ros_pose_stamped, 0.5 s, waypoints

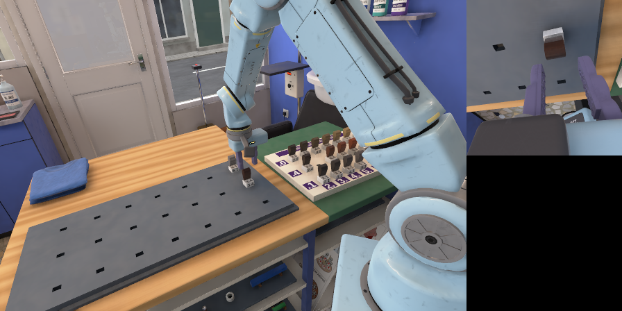R 466 -240 99, 1 0 -100, -64 -77 0, 34. Base. Camera 178 362 495, 41 -78 -48, -91 -41 -10
pose: {position: {x: 0.4662, y: -0.2402, z: 0.0990}, orientation: {x: -0.940, y: 0.340, z: -0.003, w: 0.000}}
gripper: {position: 0.0340}
base: {forward: 0.0000, left: 0.0000, turn_left: 0.000}

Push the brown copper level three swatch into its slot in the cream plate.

pose: {position: {x: 0.4668, y: -0.2399, z: 0.0432}, orientation: {x: -0.940, y: 0.340, z: -0.004, w: 0.002}}
base: {forward: -0.0001, left: -0.0002, turn_left: 0.000}
